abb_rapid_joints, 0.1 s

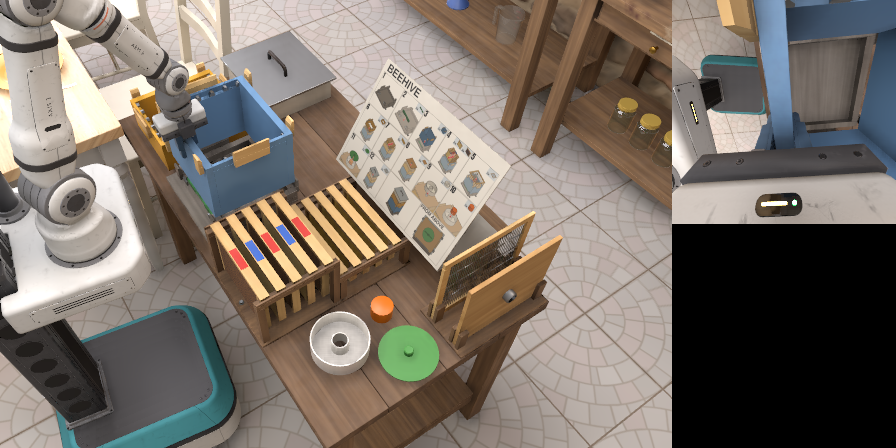R joints -26 9 142 -1 28 108, 344 139 222, 1 0 -100, 99 14 1, 20. Torso joints 520. Base. Camera 226 -966 1288, 25 56 -79, 91 -42 0
MoveAbsJ [-26.2,9.1,141.9,-0.5,28.4,108.5], vmax, fine, tool0;
g_MoveTo 20.3;
Set_torso [519.7];
Set_base [0.0,0.0,0.0];

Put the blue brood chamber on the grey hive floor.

MoveAbsJ [-26.5,7.6,142.9,-2.2,26.7,110.3], vmax, fine, tool0;
g_MoveTo 8.3;
Set_base [0.1,0.0,0.0];
